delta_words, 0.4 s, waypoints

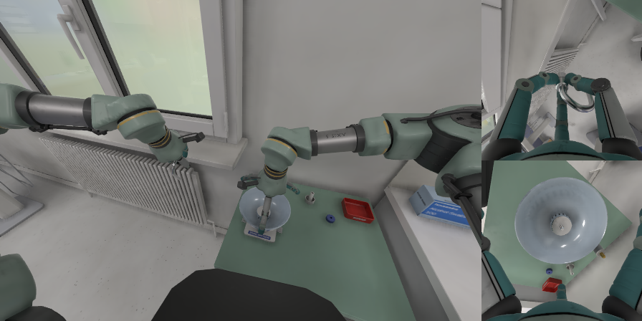R 86 440 337, -3 99 12, 26 -11 96, 142, tips 0 -109 127, 95 55 129, -96 55 129. L -194 328 421, 2 85 53, 69 38 -62, 14, tips 0 15 146, 13 -7 146, -13 -7 146. Base. Camera 608, 0 62 78, 100 0 0

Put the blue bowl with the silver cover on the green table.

R left 2 down 44 away 8 tipnear 6 tipright 2t500500501i499500500m501499500 L right 0 close 14t498479488i484512490m522516484 B500500500
